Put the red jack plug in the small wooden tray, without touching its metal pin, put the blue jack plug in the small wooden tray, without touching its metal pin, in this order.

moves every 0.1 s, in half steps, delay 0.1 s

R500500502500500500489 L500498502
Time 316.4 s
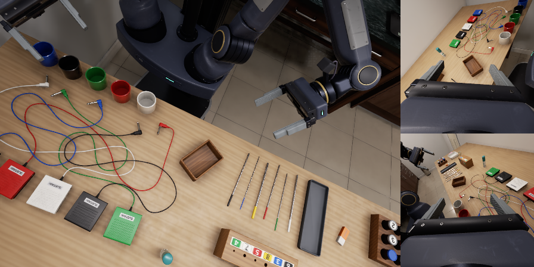C566 R447616343569540440429526435110e440557439 L568616309421551467489540591110e580553390

R514506497500498502500
R533516490501494508479
R557528482503488514500
R573536477503482518468
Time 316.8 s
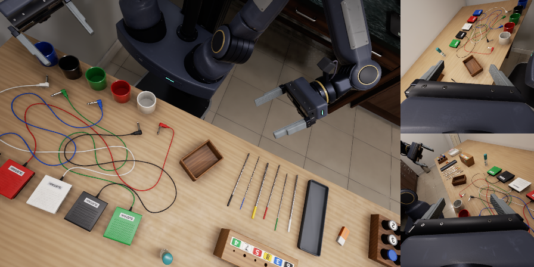C566 R452618341570543442430523432104e440557438 L568616309421552467489540591110e580553390

R582542472504480522500
R590546470504478526485
R590546470504476528500
R590546470504474528489
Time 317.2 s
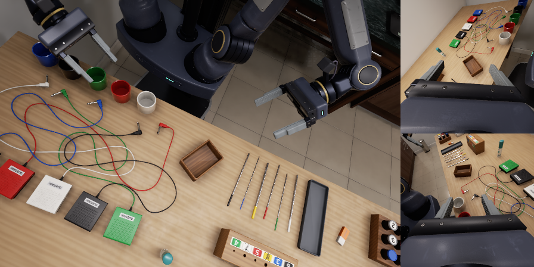C566 R470628335570556455438514423068e440558431 L568616309421552467489540591110e580553390

R590548472504474528500
R590550472504474528490
R588554472504476528500
R586558472504476528489
